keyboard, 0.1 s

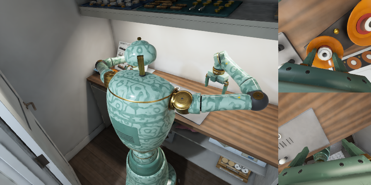R 404 685 824, -1 100 -2, 56 -1 -83, 110. L -118 863 1302, 0 100 0, -22 0 98, 54. Base. Camera 1772, -7 63 78, 99 10 0

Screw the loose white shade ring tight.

L> z6
